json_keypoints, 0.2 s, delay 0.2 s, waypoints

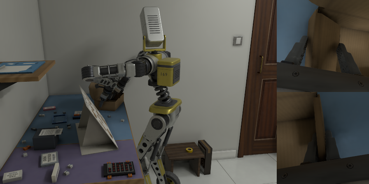R 462 -108 29, 58 13 -81, 31 -95 7, 11. L 415 98 48, 49 -12 -86, 13 -97 21, 57. Base. Camera -650 1593 685, 43 -85 -29, -89 -45 -1
{"right": {"points": [392.8, -123.5, 125.9, 457.2, -92.9, 28.1, 467.1, -122.6, 30.3]}, "left": {"points": [356.2, 112.7, 152.0, 419.7, 60.4, 56.5, 410.0, 135.0, 40.3]}, "base": [0.0, 0.0, 0.000]}

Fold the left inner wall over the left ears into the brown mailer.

{"right": {"points": [392.4, -123.9, 118.9, 457.6, -94.2, 21.5, 466.7, -121.9, 23.6]}, "left": {"points": [343.9, 90.5, 128.8, 415.0, 95.2, 30.6, 405.2, 130.6, 32.0]}}
